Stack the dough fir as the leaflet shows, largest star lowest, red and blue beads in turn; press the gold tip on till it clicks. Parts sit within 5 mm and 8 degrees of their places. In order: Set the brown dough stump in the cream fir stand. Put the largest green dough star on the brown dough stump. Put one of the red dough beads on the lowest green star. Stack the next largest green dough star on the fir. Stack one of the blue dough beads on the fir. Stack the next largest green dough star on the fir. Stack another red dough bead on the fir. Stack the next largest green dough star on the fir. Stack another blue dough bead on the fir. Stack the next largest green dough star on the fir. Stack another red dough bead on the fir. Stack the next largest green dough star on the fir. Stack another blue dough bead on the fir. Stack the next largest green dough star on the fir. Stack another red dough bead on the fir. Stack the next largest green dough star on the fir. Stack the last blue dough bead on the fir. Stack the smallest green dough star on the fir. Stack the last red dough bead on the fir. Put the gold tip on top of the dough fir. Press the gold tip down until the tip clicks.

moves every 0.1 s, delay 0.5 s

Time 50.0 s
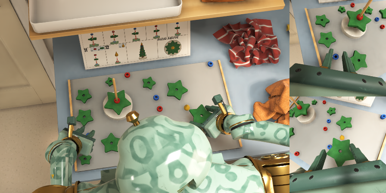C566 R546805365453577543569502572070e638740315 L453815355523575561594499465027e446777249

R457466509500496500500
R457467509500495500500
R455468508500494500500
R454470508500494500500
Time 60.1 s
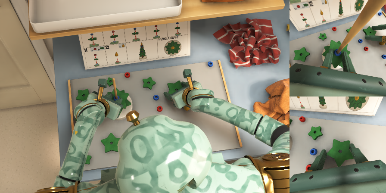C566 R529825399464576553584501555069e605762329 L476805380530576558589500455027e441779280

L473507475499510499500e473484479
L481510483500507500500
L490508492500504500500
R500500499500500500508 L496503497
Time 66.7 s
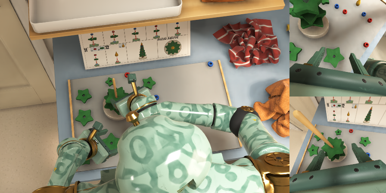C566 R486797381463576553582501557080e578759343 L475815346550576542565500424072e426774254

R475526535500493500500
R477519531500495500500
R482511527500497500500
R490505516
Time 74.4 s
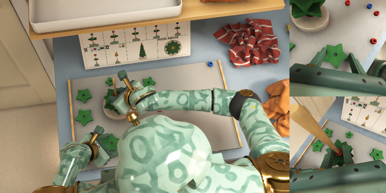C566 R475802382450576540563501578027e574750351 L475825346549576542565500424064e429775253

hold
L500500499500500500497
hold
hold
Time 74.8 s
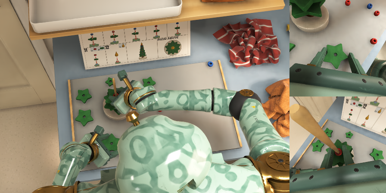C566 R475802382450576540563501578027e574750351 L475825346549576542565500424063e429775253

L500500500500500500496
L500500500500500500508
hold
L501500500500500500508
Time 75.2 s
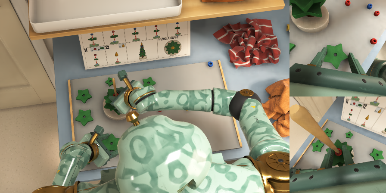C566 R475802382450576540563501578027e574750351 L475825346549576542565500424062e429775253

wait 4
R506495495 L500500500
R514490490e516496502 L500500500500500500508
R524489488500503500500
R531493491500507500500
R537502499500510500500
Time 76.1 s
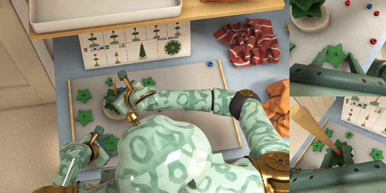C566 R475802382450576540563501578027e574750351 L475825346549576542565500424060e429775253

R540511508500512500500
R538517515500512500500e524504491
R536520519500513500500e519503492
R534523520500513500500
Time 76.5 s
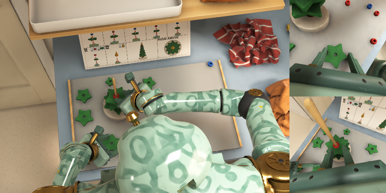C566 R482799378451576542565501576027e580749351 L475825346550576542565500424059e429774253

R532524519500513500500
R525524516500512500500
R516521514500510500500
R507513507
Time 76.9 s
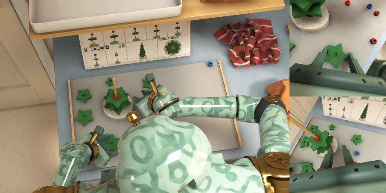C566 R498804382458576549577501564027e592752347 L475825346549576542565500424059e429775253

R503504502500502499500 L500500500500500500508
R501500500
hold
hold
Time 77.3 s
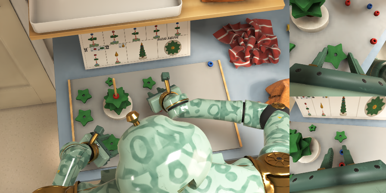C566 R510814390468577556588502548027e597755343 L475825346549576542565500424059e429775253

hold
L500493500
L500484500
L501471502500499500500
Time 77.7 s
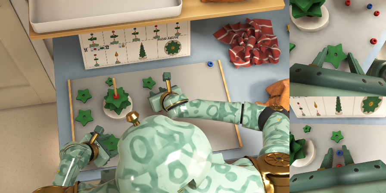C566 R511816391470577557589501545027e596756342 L475825346549576542565500424059e429775253

L502462504
L503456507500498500500e496500510
L503454510500498500500e497502516
L504453513500498500500e496503524
L504452515e495502531
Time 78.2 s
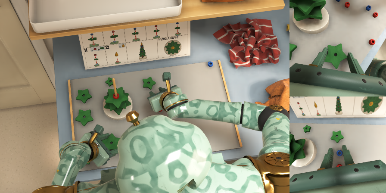C566 R511816391470577557589501545027e596756342 L475822346549576542565500424058e428774253

L504453517500499499500
L504454518500498499500
L503455519
L502455521500499500500
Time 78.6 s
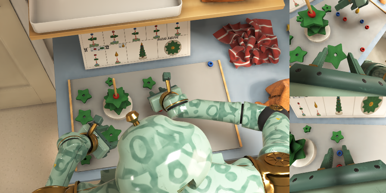C566 R511816391470577557589501545027e596756342 L476804348548576544567500426058e426774257

L501457525500499500500e494488552
L501462530500499500500
L501474537
L501487541501499500500e510490535
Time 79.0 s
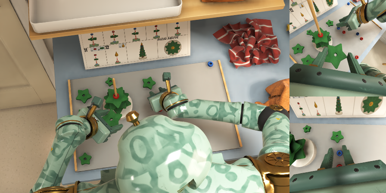C566 R511816391470577557589501545027e596756342 L478784355547576545569499428058e424774272

L502498535e516497522
L503505525
L502506513
hold
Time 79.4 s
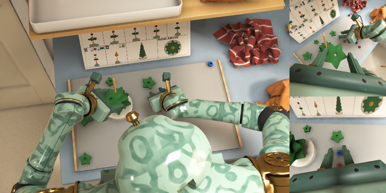C566 R511816391470577557589501545027e596756342 L478766366546576545570499429058e421769294

hold
hold
R500512500500494500500 L500501499
R499523500500489500500 L500503500
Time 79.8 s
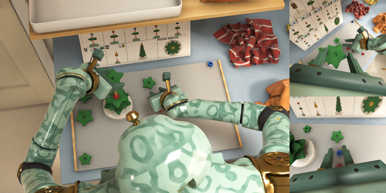C566 R511816392470577557589501545027e596756342 L479764381546576546571499429058e425766306

R500523499500492501500 L500506500
R500516499500497501497e498501500 L500508499
R500508499500499500496 L500512499
R500502500 L500517500
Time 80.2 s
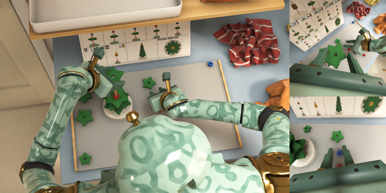C566 R511816391470577557589501545027e596756342 L479765382546576546571500429058e426766306

R501500499500500500497 L500522500
L500524500500499500500e508509486
L500526499e509509485
L500526499e508508486
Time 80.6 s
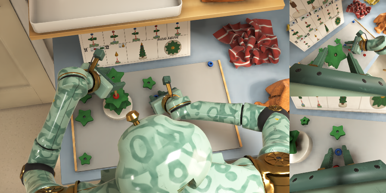C566 R511825391464577553584502554024e595756342 L479767382546576546571500429058e427767304

L500526500e506507487
L500525500e505506489
L500525499e505505489
L499525499e505505490
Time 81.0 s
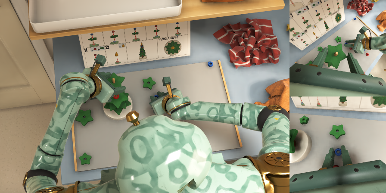C566 R511825391464577553584501555021e595756342 L479776382546576546571500430058e429771299

L500524500e505504491
L500521500e504503493
L500512500
L499505499500500500515
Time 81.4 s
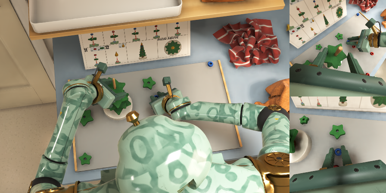C566 R511825391464577553584501555020e595756342 L479787382546576546571500430058e432774294

hold
L500500500
L500500500
hold
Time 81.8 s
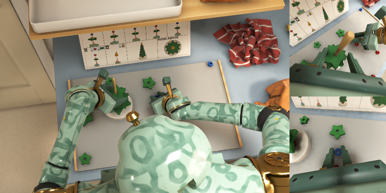C566 R511825391464577553584501555020e595756342 L479797382546576547572500430058e434775290

hold
hold
hold
hold
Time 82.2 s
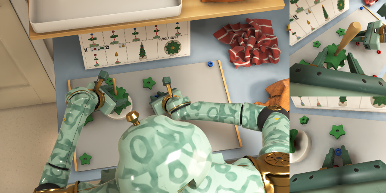C566 R511825391464577553584501555020e595756342 L479799382546576546571500430058e434775290

hold
hold
hold
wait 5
R500493500 L499492499
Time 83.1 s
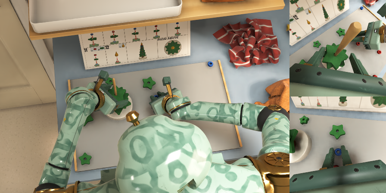C566 R511825391464577553584501555020e595756342 L479799382546576547572500430073e434775290

R499483500500501500500 L496485497
R497470499500504500500 L486485491500503500500
R495460498500508500500 L474492486500505500500
R490453496500509500500e494495507 L465503486500506500500e475494485
R485450494500509500500e487495510 L463512488500506499497e478494484
R482448494500507499500e482495510 L463519491500506499500e482495485
R480449493500505499500e478495511 L464525492500505500500
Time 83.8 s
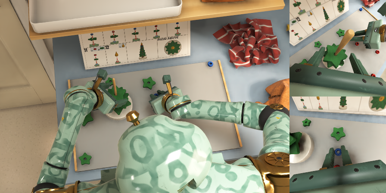C566 R511821391465577554584502553020e596755342 L478795381546576546571500430073e432775290

R477450492e475493512 L467529492500504501497
R475452491500500500500e473492512 L471530492500503501500
R472453491500497500500e471490513 L479529495500502500500
R469454491501495500500e468487513 L487526498
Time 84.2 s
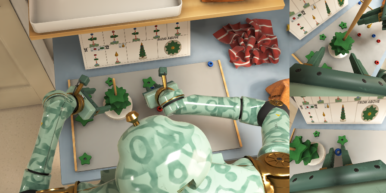C566 R506801389471577557590502543020e595753345 L463797376550576542565500424070e422773284

R464460492500493500500e465485512 L494515500
R461468493500492500500e465484510 L498505500
R465484495500492500500
R472497498500493500500
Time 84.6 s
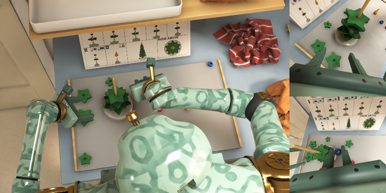C566 R496780386473577558591501542020e585750350 L450810373552576539560500420067e418771279

R485502500
hold
hold
hold
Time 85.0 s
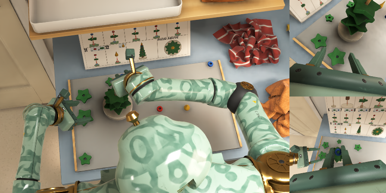C566 R481764382467577555586500551020e570744355 L447815373552576539560500420067e419772279

R500502499 L500512500
R500504499 L500523500
R500506499 L500523500
R500507500 L500516500500500500497
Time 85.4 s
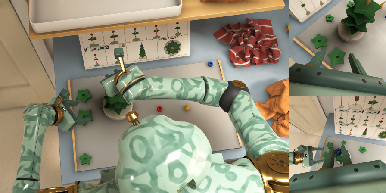C566 R475765382465577553584500555020e565743355 L447815373552576539560500420067e419772279

R500512500 L500508499500500501496
R500519500 L500502499
R500531499 L500500499500500500497
R500541499 L500500500
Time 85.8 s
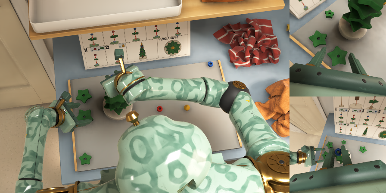C566 R475766382465577553584501555020e565743355 L447822373552576539560500420067e421772279

R500546500
R500546500e504513491
R500536499e503509494
R500525499e502506495
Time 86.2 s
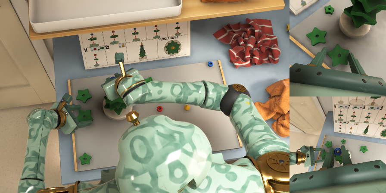C566 R475773382465577553584501555021e565746354 L447825373552576539560501420061e422773280

R500513499
R500505499500500500506
L500499500500500500497
L500499500500500500496
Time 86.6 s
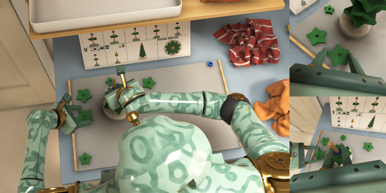C566 R475792382465577553584501554021e567752349 L447825373552576539560500420060e422773280

L500499500500500500509
L500500499500500500497
L500500499500500500496
L500500499500500500509
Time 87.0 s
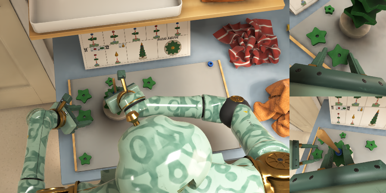C566 R475797382465577553584501554027e567754348 L447825373552576539560500420060e422773280

L500500500500500500497
L500500500500500500496
L501499500500500500509
L501499500500500500497
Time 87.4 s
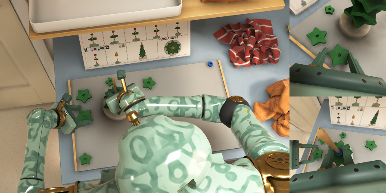C566 R475797382465577553584501554027e567754348 L447825373552576539560500420058e422773280

hold
L500500500500500500509
hold
L500500500500500501497
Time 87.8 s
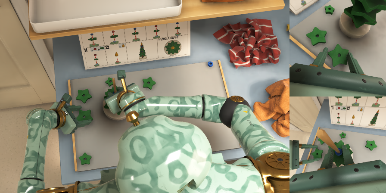C566 R475797382465577553584501554027e567754348 L447825373552576539560500420056e422773280

L500500500500500501509
hold
L500500499501500500508
hold
hold
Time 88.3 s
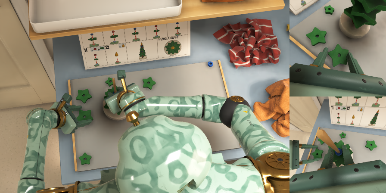C566 R475797382465577553584501554027e567754348 L447825373552576539560500420056e422773280

L500500500
hold
L500500500500500500508
hold
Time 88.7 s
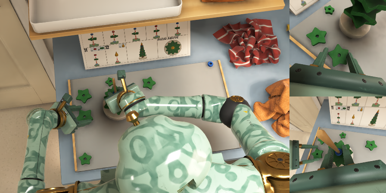C566 R475797382465577553584501554027e567754348 L447825373552576539560500420055e422773280

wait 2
R504495493 L500500500500500500508
R510491487
R521492482500502500500
R531498482500504500500
R538508489500505500500e534507492
R543517496500505500500e538504493 L500500500500500500508
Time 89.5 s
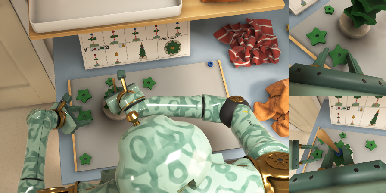C566 R475797382465577553584501554027e567754348 L447825373552576539560500420054e422773280

R543523502500504500500e539502492
R542526504500503500500e538500491
R540528505
R537529507500501500500
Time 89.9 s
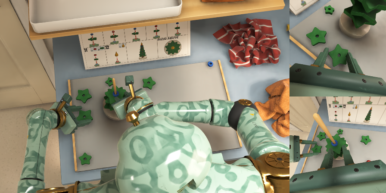C566 R483794376466577554585501552027e575757346 L447825373552576539560500420053e422773280

R528528510
R518524510
R509514507
hold
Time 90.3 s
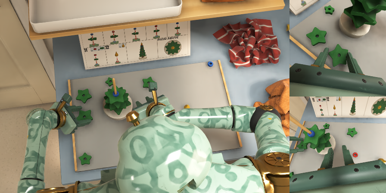C566 R502803376469577556588501547027e591757342 L447825373552576539560500420053e422773280

hold
hold
hold
L500492500
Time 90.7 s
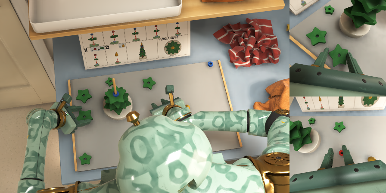C566 R514815380469577557589502546027e601757339 L447825373552576539560500420053e422773280

L501483500
L503470499500498500500
L505459498500495500500e492496493
L508451499500494500500e492496495
L512448502500494500500
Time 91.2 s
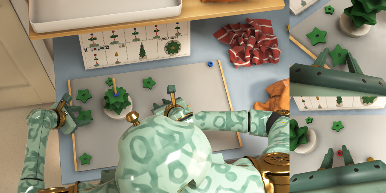C566 R515816380469577556589501546027e601757339 L447825373552576539560500420053e422773280

L514447504500494500500
L515447505500495499500
L516447506500497499500e491490522
L518447507500498499500e493489528
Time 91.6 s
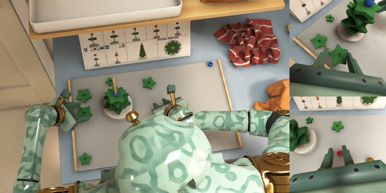C566 R514816380469577556589501546027e601757339 L448815373551576540562500421053e419772278

L520448508500498499500e493487533
L523452509e496485537
L531463513500500500500e507489540
L538477516e518494539
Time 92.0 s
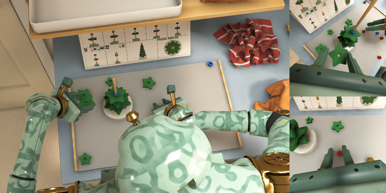C566 R514816380469577557589501546027e601757339 L454791374547576545569500428053e414769281

L536492515e522500528
L527502512e520503516
L514504506e512503506
Le504502501
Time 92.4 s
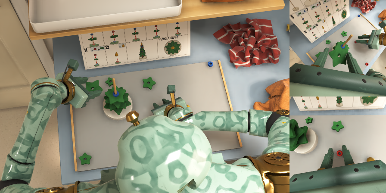C566 R514816380470577557589501546027e601757339 L462769377546576546572500430053e411763294

hold
hold
R500512500500495500500 L500501499
R500524500500490500500e501496503 L500503499
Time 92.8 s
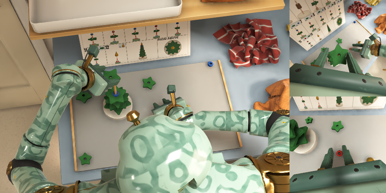C566 R515816380469577556589502546027e601757339 L477764383546576546571500430053e419762307

R500523499500492500500 L500505500
R500516499500497500497 L500507500
R500509498500499500496 L499512500
L499518499
